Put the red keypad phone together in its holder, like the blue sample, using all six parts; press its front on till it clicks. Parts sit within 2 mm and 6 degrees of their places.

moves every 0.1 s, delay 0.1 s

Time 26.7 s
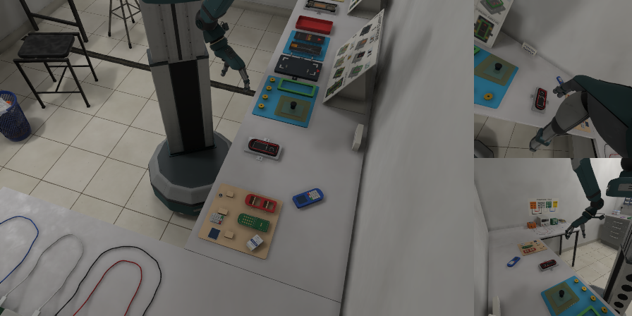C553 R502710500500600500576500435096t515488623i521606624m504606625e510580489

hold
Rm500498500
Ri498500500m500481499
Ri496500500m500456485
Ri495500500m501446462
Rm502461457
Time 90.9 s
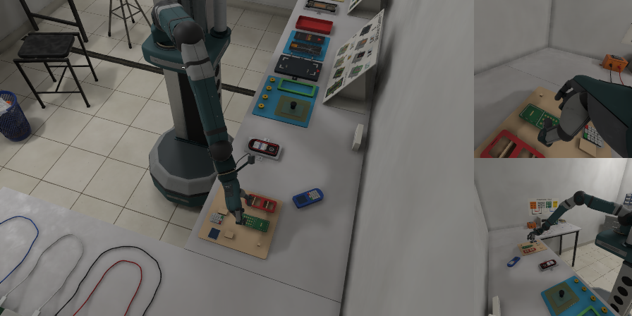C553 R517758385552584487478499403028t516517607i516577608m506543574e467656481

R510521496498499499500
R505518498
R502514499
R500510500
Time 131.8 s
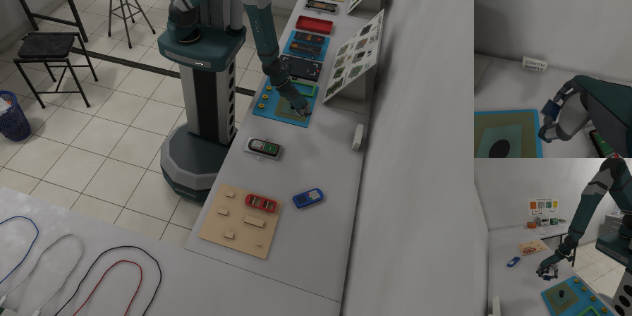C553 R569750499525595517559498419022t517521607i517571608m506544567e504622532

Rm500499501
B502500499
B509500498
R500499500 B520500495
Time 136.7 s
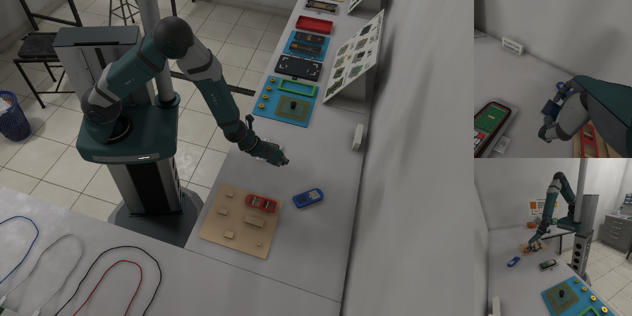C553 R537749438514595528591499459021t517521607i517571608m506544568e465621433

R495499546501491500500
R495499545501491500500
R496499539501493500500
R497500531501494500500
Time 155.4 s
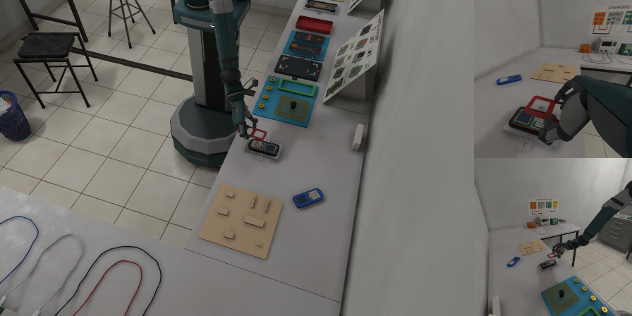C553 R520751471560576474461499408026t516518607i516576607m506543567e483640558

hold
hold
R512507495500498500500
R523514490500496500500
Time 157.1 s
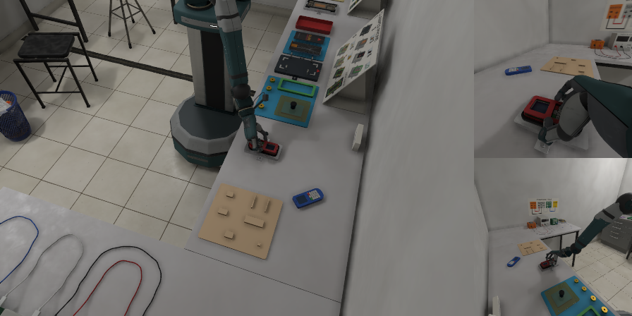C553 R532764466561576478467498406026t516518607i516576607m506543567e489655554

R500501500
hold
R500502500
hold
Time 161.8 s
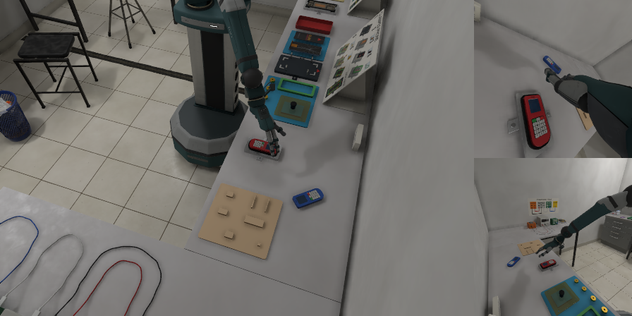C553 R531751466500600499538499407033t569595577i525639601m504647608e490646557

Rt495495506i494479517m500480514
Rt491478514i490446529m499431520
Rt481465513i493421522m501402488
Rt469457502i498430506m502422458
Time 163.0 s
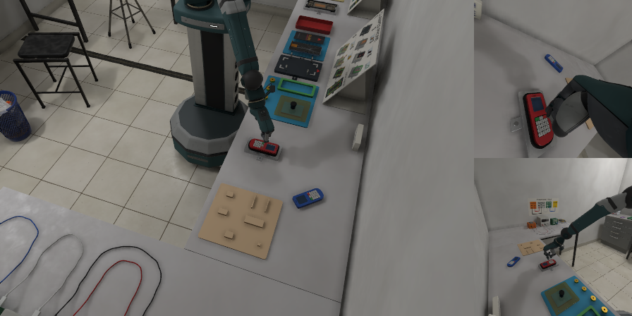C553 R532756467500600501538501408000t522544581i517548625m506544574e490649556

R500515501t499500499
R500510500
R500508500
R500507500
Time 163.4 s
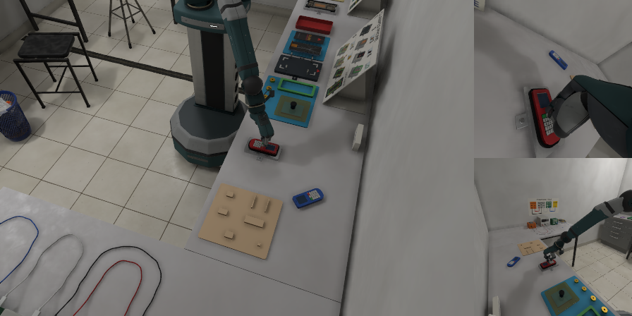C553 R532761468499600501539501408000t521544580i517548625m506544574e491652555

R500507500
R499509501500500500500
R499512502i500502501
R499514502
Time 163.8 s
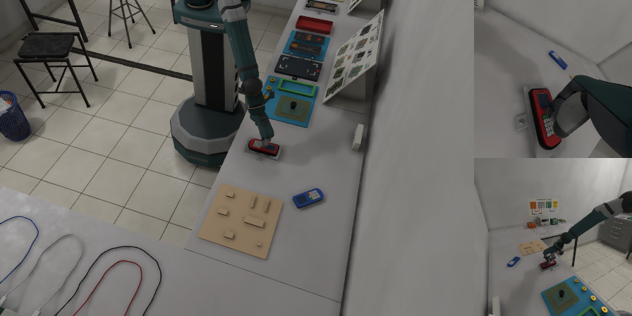C553 R532761467500600500539500408000t521544580i518545624m506543574e491653555

R499515503i499504502
hold
R499512504i499506502
R499508504i499507502
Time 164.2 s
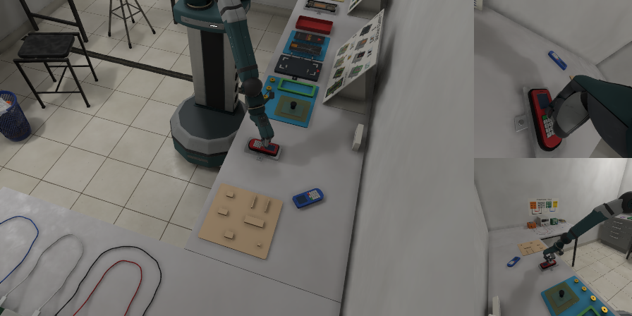C553 R532762467500600499538499408000t521544580i518545623m506543574e491654555

R499503504
R499497503i499506502
R499489502i499508503
R500481500i500502501
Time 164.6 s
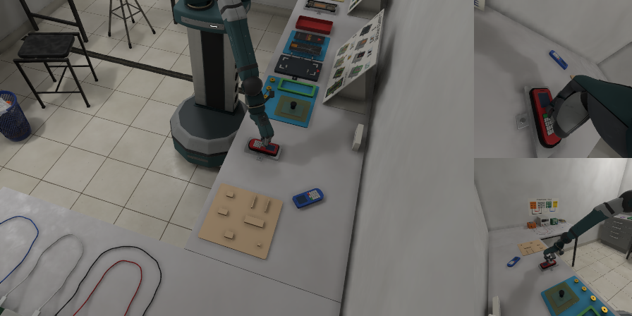C553 R532761468500600501539501408000t521544580i517551625m506543574e491652555

R499478500i501496499
R499482500i501494498
R500489500
hold
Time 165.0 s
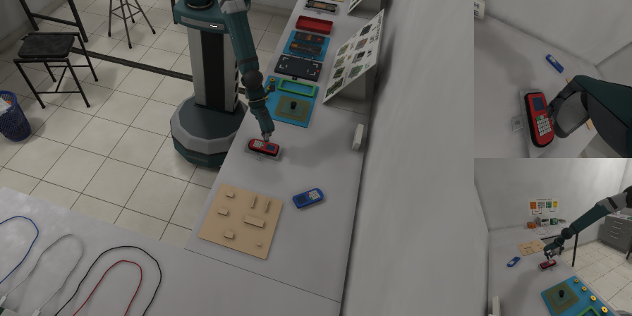C553 R532753468500600500539501408000t521544580i517548625m506543574e490647557

Ri500499500
Ri500499500
Ri499500500
R498495505
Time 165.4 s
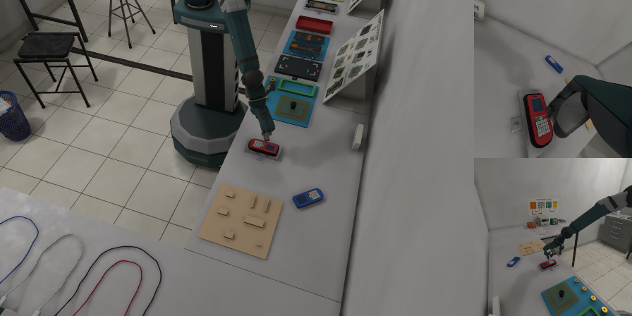C553 R532752468500600501539501408000t521544580i517547624m506543574e490646557

R494487513i500501500
R490478522
R486471530
R485466534i500502501
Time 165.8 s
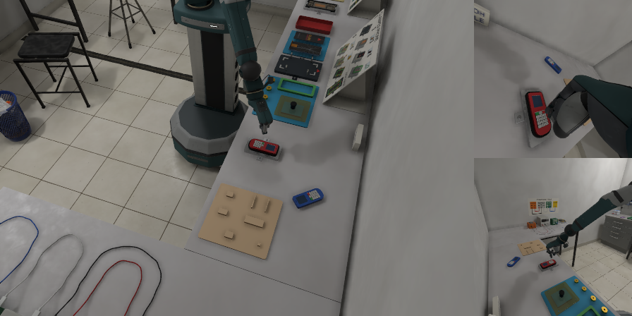C553 R529746474500600500539500408000t521544580i518546624m506543574e489639561

R485465536i500502501
R486469532
R488475526
R492483517
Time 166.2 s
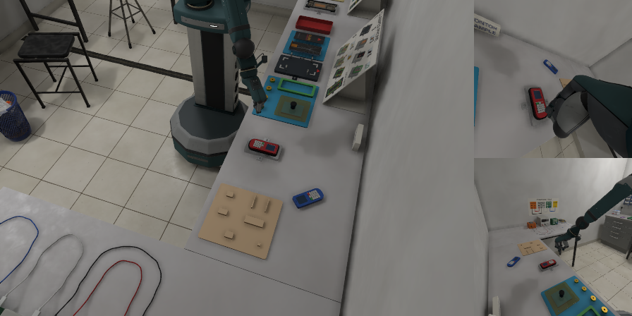C553 R523733487500600500539500408000t521544580i518548625m506543574e484623571

R497492509
hold
R500500500
hold
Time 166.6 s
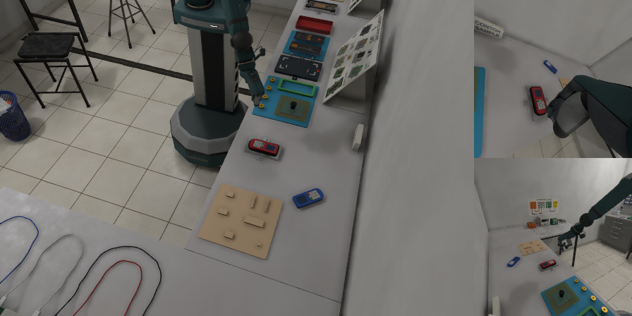C553 R522730491500600500539500408000t521544580i518548625m506543574e482618576

Rt500500502i499503501
Rt499498518i498517504m500501511
Rt497481538i500538504m499510532
Rt495458540i503547500m498538546
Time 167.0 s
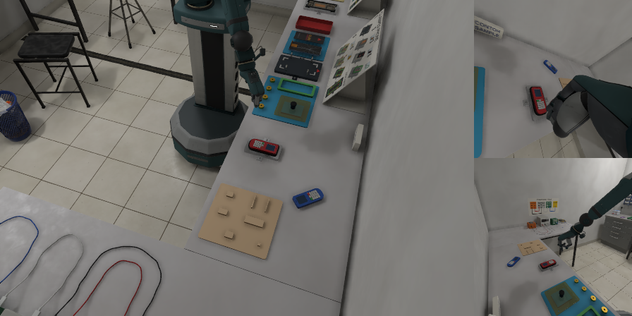C553 R522730491499600500539501408000t520541601i516566629m506544590e482618576

Rt496449523m499559536
Ri504522495m499543517
Rt499483498m500524501
Rt499493498m500511499
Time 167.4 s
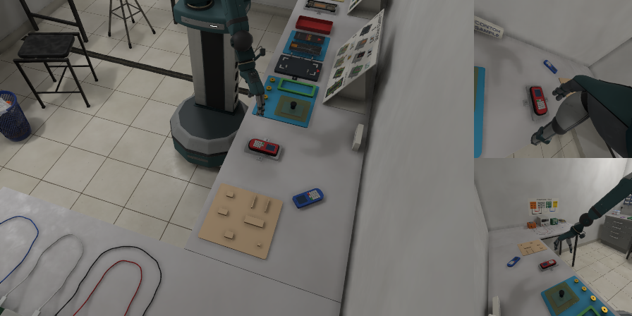C553 R522730491499600500539501408092t516493624i520603625m504597626e482618576

hold
hold
hold
hold
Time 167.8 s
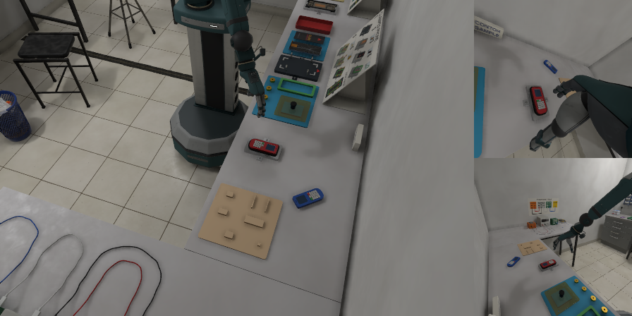C553 R522730491499600500539501408096t515488623i521606624m504606625e482618576

hold
hold
hold
hold
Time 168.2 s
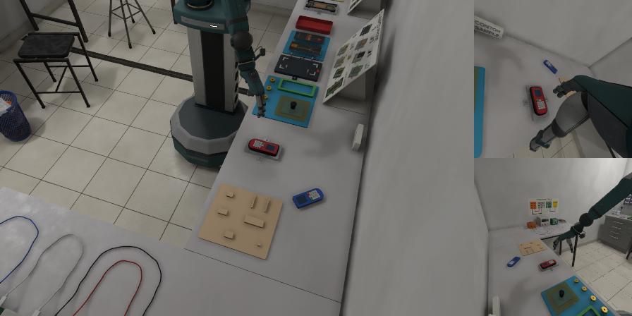C553 R522730491499600500539501408096t515488623i521606624m504606625e482618576

hold
hold
hold
hold
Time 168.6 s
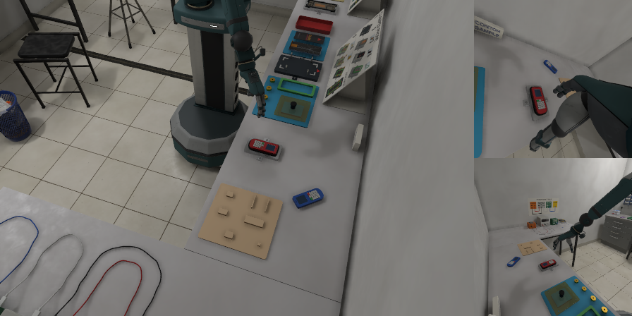C553 R522730491499600500539501408096t515488623i521606624m504606625e482618576

done
